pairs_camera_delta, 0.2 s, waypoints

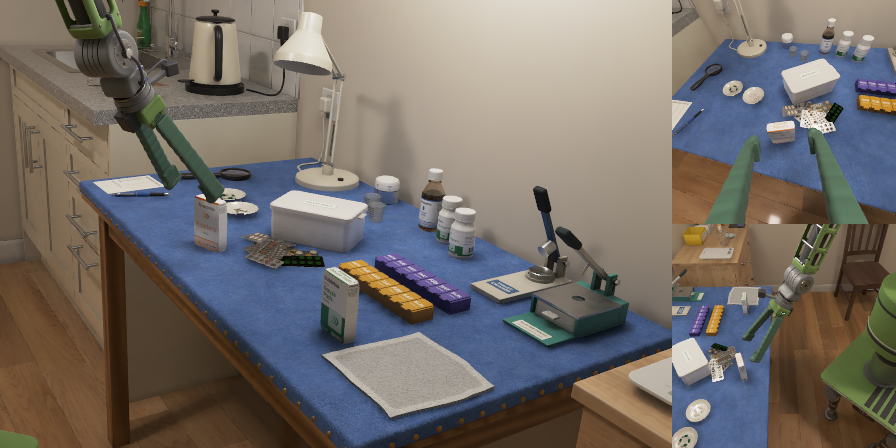R -277 -76 1492, 30 63 72, 80 24 -55, 96. Camera 596, 6 -94 -34

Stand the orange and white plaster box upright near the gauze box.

position x=+0 y=+4 z=+12 rotation rx=+0.2 ry=-0.7 rz=+0.0
